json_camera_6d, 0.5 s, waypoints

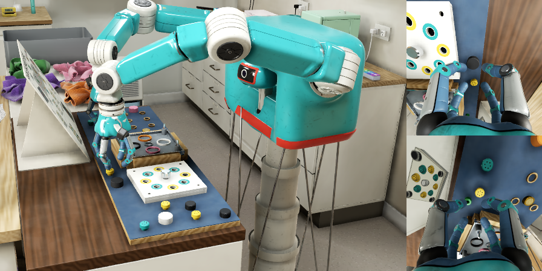R -284 -35 1564, -2 92 40, 100 5 -7, 39, tips 0 -27 123, 26 0 123, 0 26 123, -26 0 123. L -219 61 1315, -2 92 40, -37 36 -85, 41, tips 0 28 123, 27 0 123, 0 -27 123, -27 0 123. Base. Camera 656, 3 -92 -39
{"right": {"position": [-0.284, -0.035, 1.564], "rotation": [0.089, -0.392, 0.915, 0.996, 0.053, -0.074], "gripper": 0.039, "thumb": [0.000, -0.027, 0.123], "index": [0.026, 0.000, 0.123], "middle": [0.000, 0.026, 0.123], "ring": [-0.026, 0.000, 0.123]}, "left": {"position": [-0.219, 0.061, 1.315], "rotation": [0.928, 0.167, -0.334, -0.373, 0.364, -0.853], "gripper": 0.041, "thumb": [0.000, 0.028, 0.123], "index": [0.027, 0.000, 0.123], "middle": [0.000, -0.027, 0.123], "ring": [-0.027, 0.000, 0.123]}, "base": [0.000, 0.000, 0.000]}

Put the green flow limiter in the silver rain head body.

{"right": {"position": [-0.282, -0.035, 1.566], "rotation": [-0.007, -0.397, 0.918, 1.000, 0.016, 0.014], "gripper": 0.039, "thumb": [0.000, -0.027, 0.123], "index": [0.026, 0.000, 0.123], "middle": [0.000, 0.026, 0.123], "ring": [-0.026, 0.000, 0.123]}, "left": {"position": [-0.219, 0.061, 1.315], "rotation": [0.928, 0.167, -0.334, -0.373, 0.364, -0.853], "gripper": 0.042, "thumb": [0.000, 0.028, 0.123], "index": [0.028, 0.000, 0.123], "middle": [0.000, -0.028, 0.123], "ring": [-0.028, 0.000, 0.123]}, "base": [0.000, 0.000, 0.000]}
